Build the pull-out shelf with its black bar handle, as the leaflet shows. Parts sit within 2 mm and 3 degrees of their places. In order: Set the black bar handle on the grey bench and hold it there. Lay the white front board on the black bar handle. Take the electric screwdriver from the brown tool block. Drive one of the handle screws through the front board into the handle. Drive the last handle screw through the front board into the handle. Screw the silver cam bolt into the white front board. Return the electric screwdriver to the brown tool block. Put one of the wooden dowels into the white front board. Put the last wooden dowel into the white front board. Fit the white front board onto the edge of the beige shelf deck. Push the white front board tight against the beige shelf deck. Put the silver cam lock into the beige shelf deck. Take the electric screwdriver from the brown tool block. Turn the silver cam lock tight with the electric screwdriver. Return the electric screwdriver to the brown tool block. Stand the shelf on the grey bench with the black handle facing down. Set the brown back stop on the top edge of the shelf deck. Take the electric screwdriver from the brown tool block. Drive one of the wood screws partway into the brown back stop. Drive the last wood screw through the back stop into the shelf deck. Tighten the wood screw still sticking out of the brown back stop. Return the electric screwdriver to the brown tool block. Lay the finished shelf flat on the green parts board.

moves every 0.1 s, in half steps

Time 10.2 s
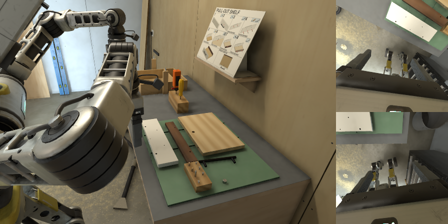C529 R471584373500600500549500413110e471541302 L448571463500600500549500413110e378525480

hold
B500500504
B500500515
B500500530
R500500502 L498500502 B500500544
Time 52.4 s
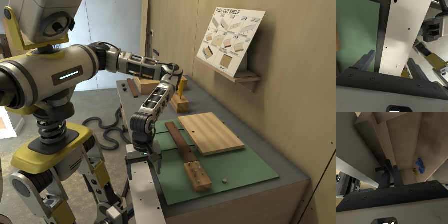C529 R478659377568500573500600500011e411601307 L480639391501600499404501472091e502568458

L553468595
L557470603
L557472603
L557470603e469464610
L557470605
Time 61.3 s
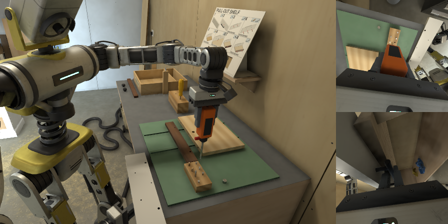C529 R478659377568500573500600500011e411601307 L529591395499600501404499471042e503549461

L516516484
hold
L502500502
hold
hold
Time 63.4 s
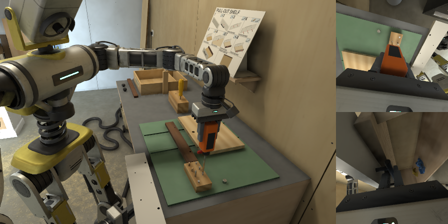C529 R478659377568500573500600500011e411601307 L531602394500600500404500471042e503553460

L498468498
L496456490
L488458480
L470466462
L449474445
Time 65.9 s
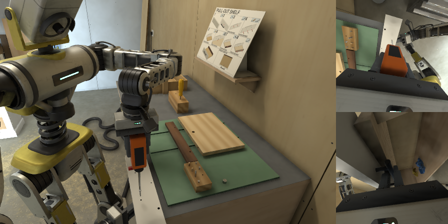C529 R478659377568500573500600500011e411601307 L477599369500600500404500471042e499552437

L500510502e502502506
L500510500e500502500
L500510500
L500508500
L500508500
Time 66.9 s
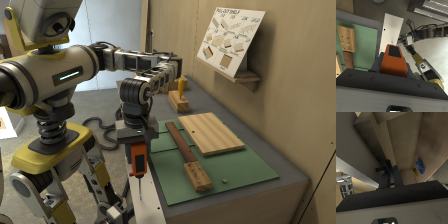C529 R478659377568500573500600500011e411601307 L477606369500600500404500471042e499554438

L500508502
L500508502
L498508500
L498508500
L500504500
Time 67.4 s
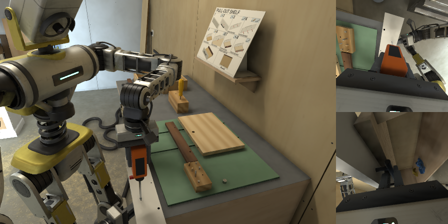C529 R478659377568500573500600500011e411601307 L477608369500600500404500471042e499556438

L500502500
L500500500
hold
hold
L500502500
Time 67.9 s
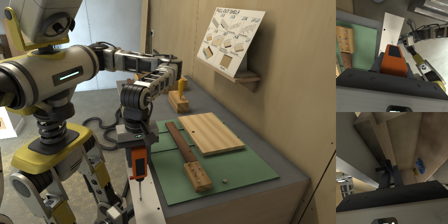C529 R478660377568500573499600500011e411601307 L477609369500600500404500470042e499556438

R500494500 L500506500
R500492500 L498508500
hold
R502490502 L498508502
hold
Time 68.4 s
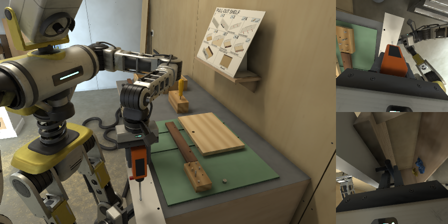C529 R477660377568501573499600500011e411600306 L477609369500600500404500470042e499556438

hold
hold
hold
L500510500
hold
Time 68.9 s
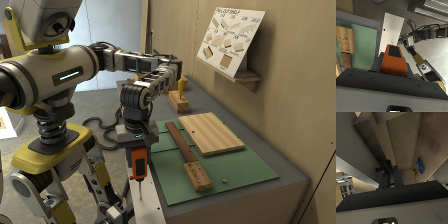C529 R478660377568501573499600500011e411600306 L477609369500600500404500470042e499556438

hold
L498512502
hold
hold
hold
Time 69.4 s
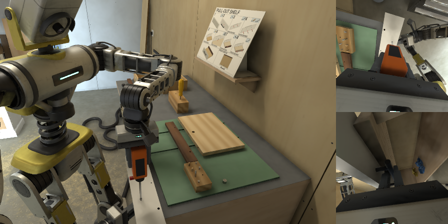C529 R478660377568501573499600500011e411600306 L477609369500600500404500470042e499556438

hold
hold
hold
L500512500
hold
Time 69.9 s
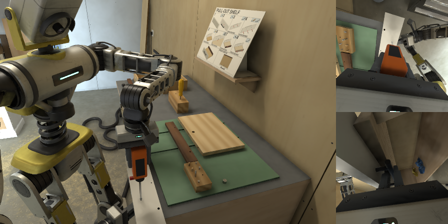C529 R478659377568501573499600500011e411600306 L477609369500600500404500470042e499556438

hold
hold
hold
L498512500
hold
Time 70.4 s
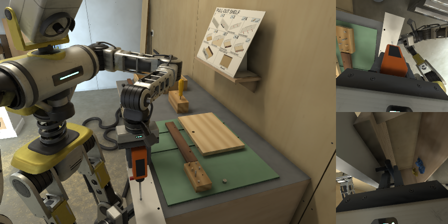C529 R478660377568501573499600500011e411600306 L477609369500600501404500470042e499556438

hold
hold
hold
hold
hold
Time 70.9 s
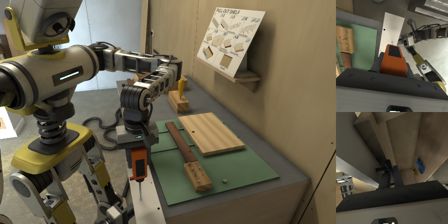C529 R478660377568501573499600500011e411600306 L477609369500600501404500470042e499557438

L500512500
hold
hold
L498512502
hold
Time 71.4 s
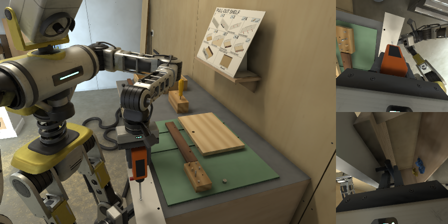C529 R478660377568501573499600500011e411600306 L477610369500600501404500470042e499557438

hold
L500512500
hold
hold
L498512500
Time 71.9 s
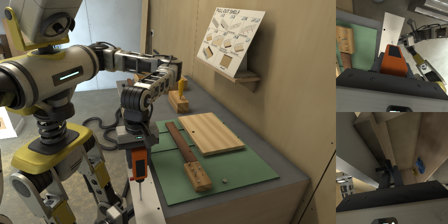C529 R478660377568501573499600500011e411600306 L477610369500600501404500470042e499557438

hold
hold
hold
L500514502
hold
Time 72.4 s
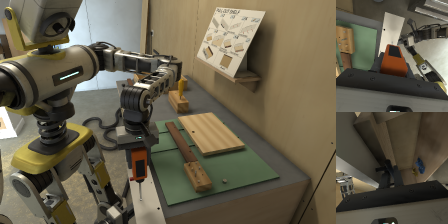C529 R478660377568501573499600500011e411600306 L477610369500600501404500470042e499557438

hold
L498512500
hold
hold
L500514500
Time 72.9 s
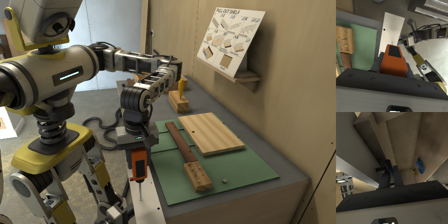C529 R478660377568501573499600500011e411600306 L477610369500600501404500470042e499557438

hold
hold
L498514502
hold
L498514500
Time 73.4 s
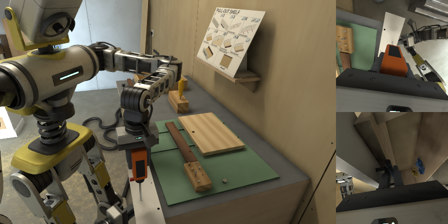C529 R478660377569501572499600499011e411601306 L477610369500600500405500469042e499557438

hold
hold
hold
R500494500 L500502502
R500496500 L500490502
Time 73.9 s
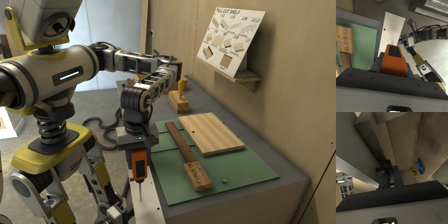C529 R478659377569500573499600500011e411601307 L477610369500600501405500470042e499557438

L498482500
L498478500
L498482500
L500492500
hold
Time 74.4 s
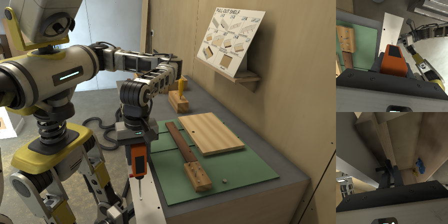C529 R478659377568500573500600499011e411600307 L477607369500600500404500471042e499555438

R498500500
hold
hold
L520492514
L544486527
L566482539
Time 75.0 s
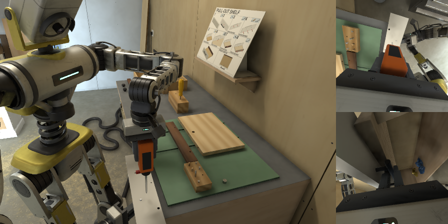C529 R478659377568501573500600499011e411600307 L481605372500600500404500471042e501555442

L577480545
L570480543
L560482537e506488542
L556484533e502488538
L554486533e502490536
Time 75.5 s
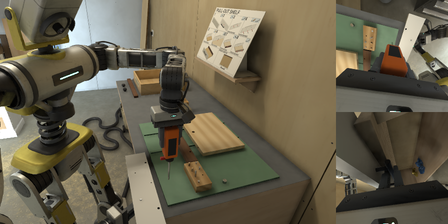C529 R478659377568501573500600499011e411600307 L500601383499600500404500471042e503553455

L552486531e502494530
L550486529e500492528
L554484533e500492528
L562482539e500494528
Re496502500 L570480543e498490530
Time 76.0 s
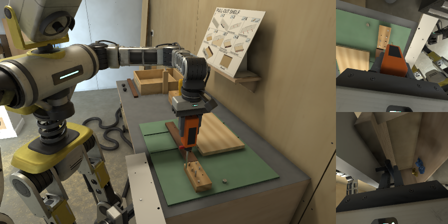C529 R478659377568501573500600499011e411600307 L517597394499600500404499471042e503551463

L572482543e498490524
L558484535e498492518
L540486524
L520492512
hold
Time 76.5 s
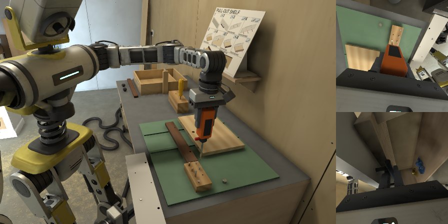C529 R478659377568501573500600499011e411601307 L529594401499600500404500471042e503549467

hold
hold
hold
hold
hold
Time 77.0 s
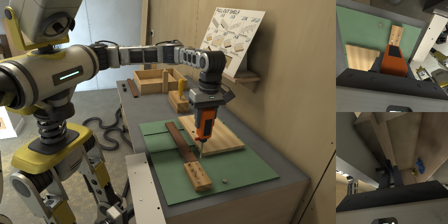C529 R478659377568501573500600500011e411601307 L529594401500600500404500471042e503549467

L498518500
L498536500
L500536502
L500522500
L500512500
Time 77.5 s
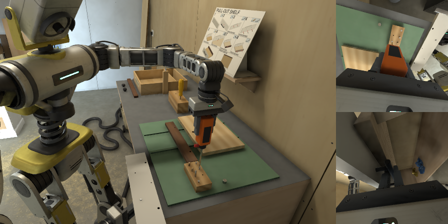C529 R478659377568501573500600500011e411601307 L529602401500600500404500470042e503553468

L500506500
L498504500
L498506500
hold
L500506502500500500500
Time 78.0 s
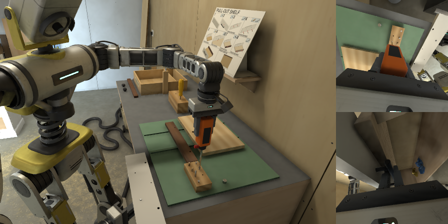C529 R478659377568501573500600500011e411601307 L529602401500600500404500471042e503553468

hold
hold
hold
hold
hold
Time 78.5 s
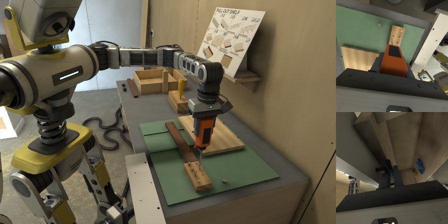C529 R478659377568501573500600500011e411601307 L529602401500600500404500470042e503553468

L498484500
L498468500
L492456498
L480458498
L454466501e498480512
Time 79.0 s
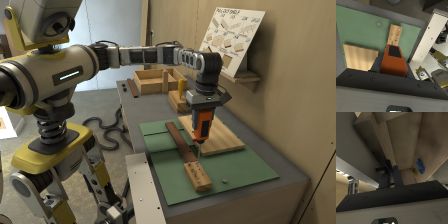C529 R478659377568501573500600500011e411601307 L526594401500600500404500470042e503550468

L426474501
L404486499
L392494497
L386498499
L384498499e500492494
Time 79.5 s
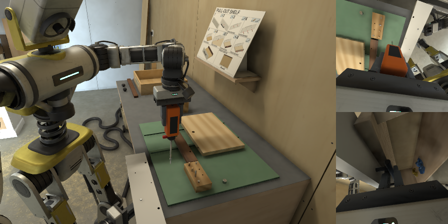C529 R478659377568501573500600500011e411601306 L501592401501600500404500471042e502549472

L384498499
L386500497
L396510497
L412520499
L438528499
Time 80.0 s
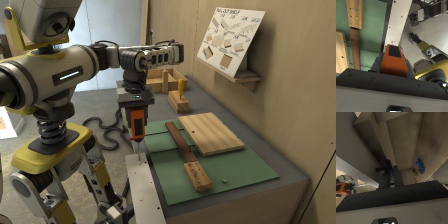C529 R478659377568501573500600500011e411601307 L471595400500600500404500471042e503548465

L464528498
L484518498
hold
hold
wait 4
L500500502
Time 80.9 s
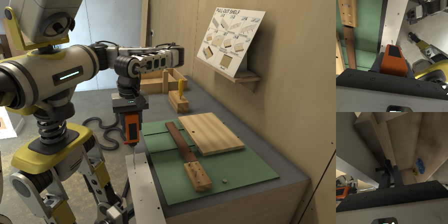C529 R478659377568501573500600500011e411601307 L468599400500600500404500471042e503551463

L500504502
L498508500
L500510500
L500510500
L500510500
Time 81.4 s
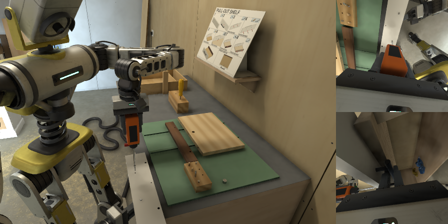C529 R478659377568501573500600500011e411601307 L468601400500600500404500471042e503552463

L498508500
L498508500
L500508500
L500510500
L500510500
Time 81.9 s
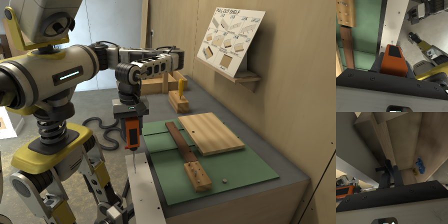C529 R478659377568501573500600500011e411601307 L468604400500600500404500471042e503554463

L500508500
L500508502
L500508502
L500508500
L500508500
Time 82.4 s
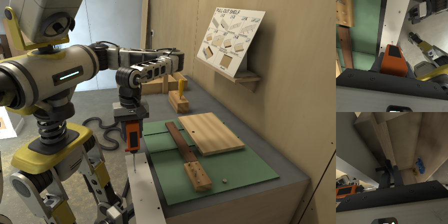C529 R478659377568501573500600500011e411601307 L468607400500600500404500471042e503556463

L498510500
L498506500
hold
hold
R500496500 L500504500
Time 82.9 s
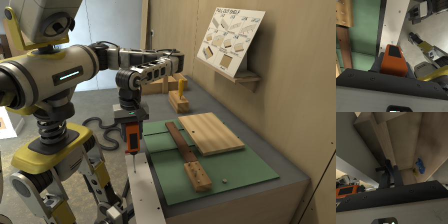C529 R478660377568500573500600500011e411601307 L468609400500600500404500471042e503556463

R500494500 L500508500
R500492500
hold
hold
L500510500
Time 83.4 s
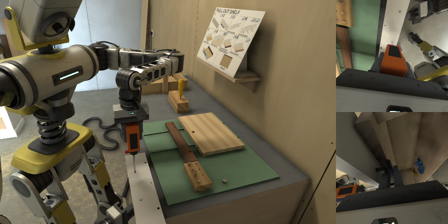C529 R478659377568501573500600499011e410601306 L468609400500600500404500470042e503556463

hold
hold
hold
hold
hold
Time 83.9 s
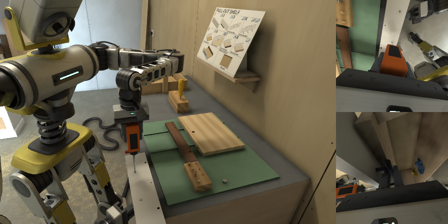C529 R478659377568501573500600499011e411601306 L468609400500600500404500470042e503557463

hold
L500510500
hold
hold
hold
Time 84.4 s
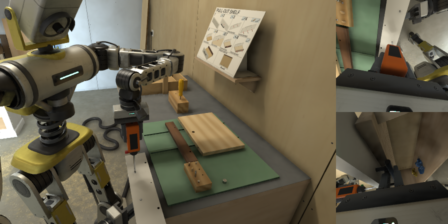C529 R478659377568501573500600499011e411601306 L468609400500600500404500470042e503557463

L500510500
hold
hold
L500510500
hold
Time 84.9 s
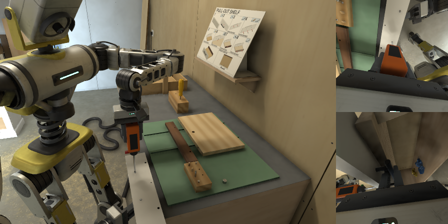C529 R478659377568501573500600499011e411601306 L468609400500600500404500470042e503557463

hold
L500510500
hold
hold
L500510500
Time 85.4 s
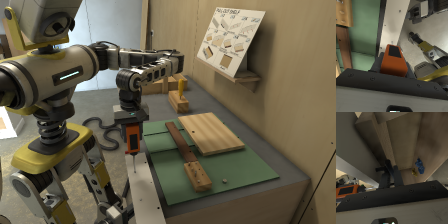C529 R478659377568501573500600499011e411601306 L468610400500600500404500470042e503557463

hold
L500510500
hold
hold
L500510500
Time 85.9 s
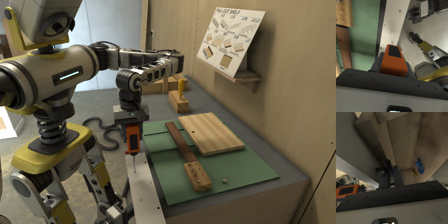C529 R478659377568501573500600499011e411601306 L468610400500600500404500470042e503557463

hold
hold
L500510500
L500512500
hold
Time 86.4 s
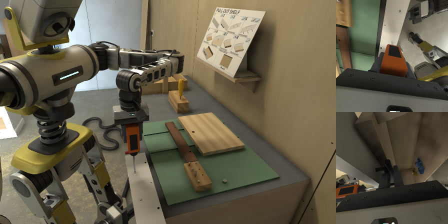C529 R478659377568501573500600499011e411601306 L468610400500600500404500470042e503557463

L500510500
R500492502
hold
hold
hold
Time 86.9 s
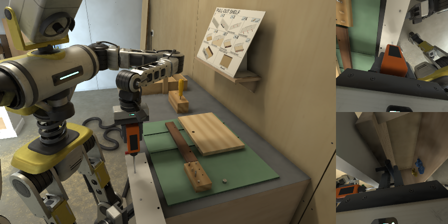C529 R478659377568501573500600499011e410600306 L468610400500600500404500470042e503557463

R500494502 L500512500
hold
hold
hold
hold
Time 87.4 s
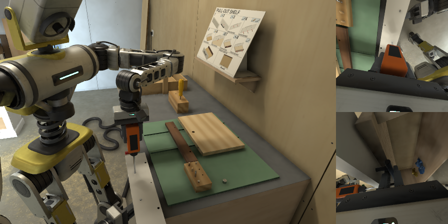C529 R478659377568501573500600499011e410601306 L468610400500600500404500470042e503557463

hold
hold
hold
L500512500
hold
